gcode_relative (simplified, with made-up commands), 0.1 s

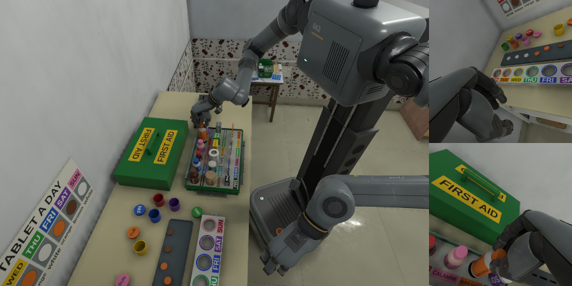R 487 -202 135, 0 1 -100, 80 -59 0, 14, tips 16 30 123, 25 60 125, 6 61 125, -14 42 56. L 470 405 194, 0 0 -100, -95 -30 0, 29, tips 17 -24 124, 26 -70 125, 6 -69 125, -13 -40 66. Base. Camera 671 551 833, -21 -65 -73, -94 33 -2

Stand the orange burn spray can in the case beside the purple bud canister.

T1 G91 G1 X0.0 Y0.0 Z0.0 A0.0 B0.0 C0.0 S0.2
